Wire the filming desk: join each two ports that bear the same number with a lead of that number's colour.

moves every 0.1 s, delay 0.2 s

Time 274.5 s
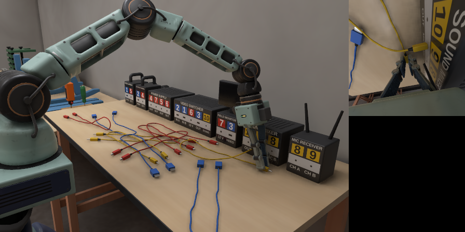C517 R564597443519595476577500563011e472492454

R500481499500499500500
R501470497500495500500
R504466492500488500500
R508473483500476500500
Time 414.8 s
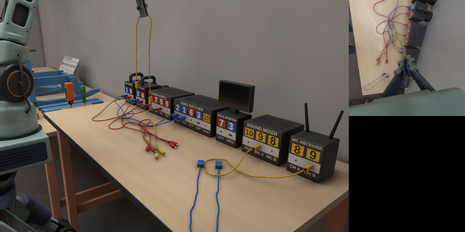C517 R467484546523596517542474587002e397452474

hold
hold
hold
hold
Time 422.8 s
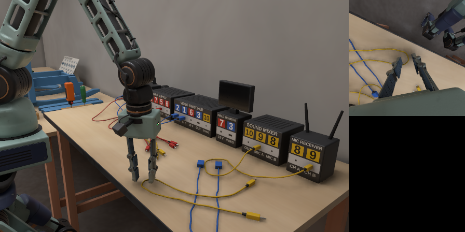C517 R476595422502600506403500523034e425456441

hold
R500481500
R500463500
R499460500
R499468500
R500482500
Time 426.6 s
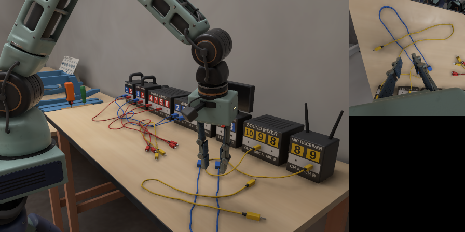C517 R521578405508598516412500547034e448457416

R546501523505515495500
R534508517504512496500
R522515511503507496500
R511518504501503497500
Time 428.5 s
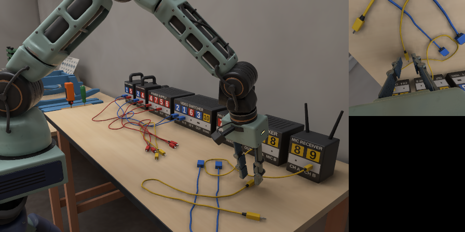C517 R548595419523595521432500573034e467472420

hold
hold
hold
hold
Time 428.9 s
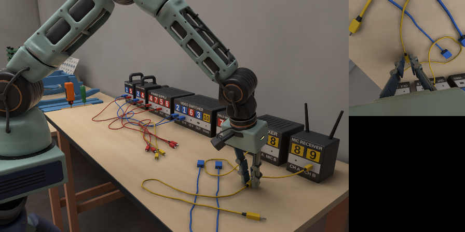C517 R548597419523595521432500573013e468473419

hold
hold
R496493497
R493484493
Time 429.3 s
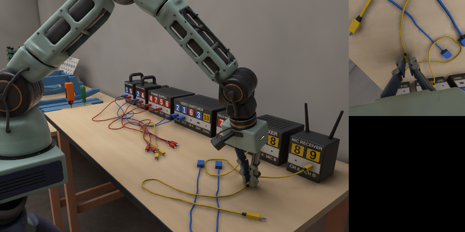C517 R548597419523595521432500573011e468473420

R493473490500501500500
R499468491
R517473501500503501500
R536482511500504501500
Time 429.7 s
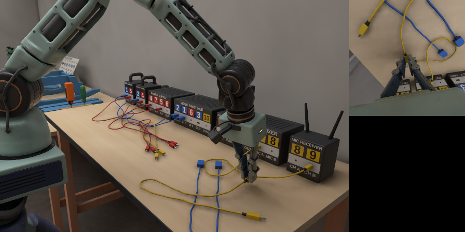C517 R546590416523595521432500573011e464469419

R547492518499505501500
R550497521499505500500
R542504520499504499500
R533510518
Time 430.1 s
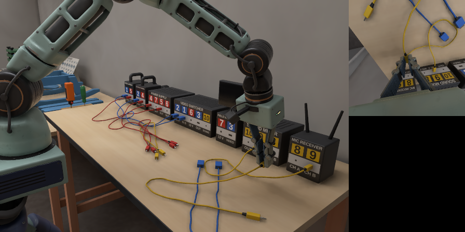C517 R559582419522596519436499577011e468473422

R522512513500501499500
R514512509
R508507506
R504502503
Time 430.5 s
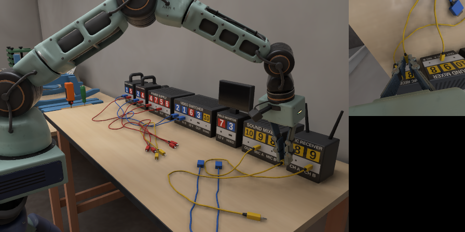C517 R573584426523596518439500579011e477486426

R502500501
hold
hold
R500499500
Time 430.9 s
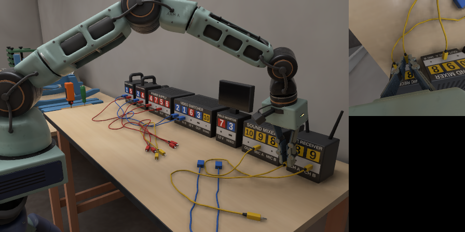C517 R577587429523596518439500579011e479489427

hold
hold
hold
R502501501500501500500
R505501503
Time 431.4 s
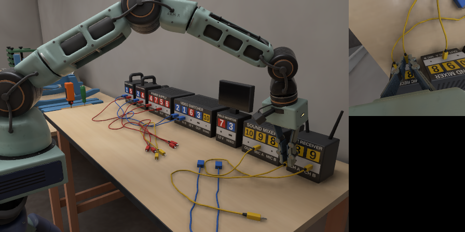C517 R577587429523596518439500579011e479489427

R506501504
R506500505
R509500507
R513500510
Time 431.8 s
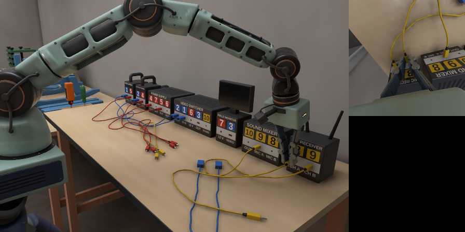C517 R579587430523596517440500580011e480491427

R514499511
R512499510
R512500510
R511500509
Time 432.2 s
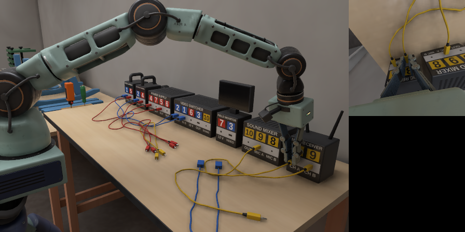C517 R582587432521596516440500580011e483496427

R505500505e498496504
R501500501
R499499500501501498500
hold
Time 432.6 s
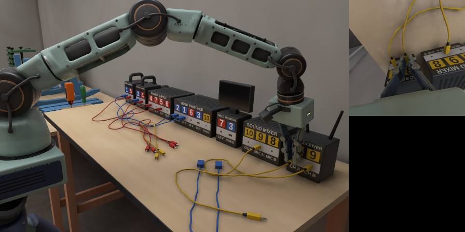C517 R582587432522596517440500580011e483496428

hold
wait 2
R502499502
R505500503501500500500
R510500507
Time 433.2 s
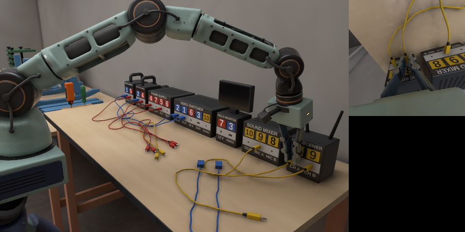C517 R582587432523596517441500580011e482494428

R515500511
R514500511
R512500509
R506500504
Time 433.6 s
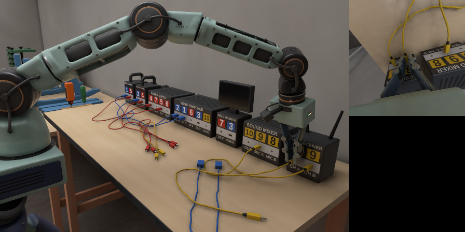C517 R582587432521596517440498580011e484499427

R499500499
R498500498
hold
hold
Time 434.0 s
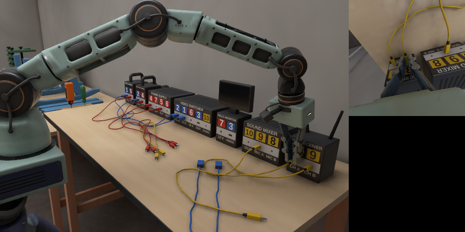C517 R582587432522596518441499580011e482496428

hold
hold
R499499499500500500523
hold
hold
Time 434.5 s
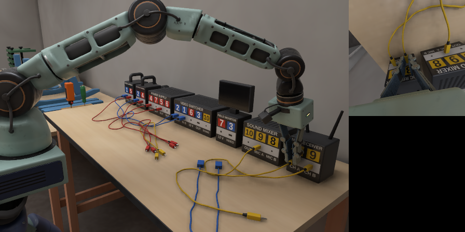C517 R582587432523596518441499580011e482495428

hold
hold
hold
hold
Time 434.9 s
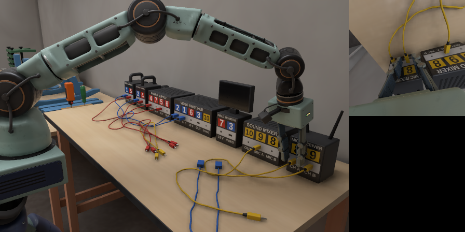C517 R582587432523596518441499580034e482494428

hold
R496494497
R490486492500501500500
R483479485500503500500
R477478478500507500500
R472485469500515500500
